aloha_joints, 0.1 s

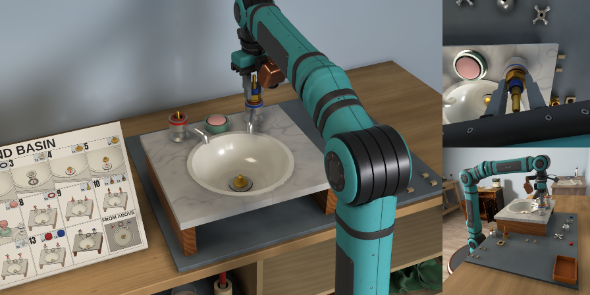R joints -3 4 84 0 93 165, 692 32 215, 0 0 -100, 31 -95 0, 30. Camera -496 402 924, 79 -18 -58, -25 -97 -3
[-0.051, 0.064, 1.459, 0.000, 1.616, 2.872, 0.27]

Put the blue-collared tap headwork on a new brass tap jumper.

[-0.051, 0.065, 1.459, 0.000, 1.617, 2.872, 0.37]
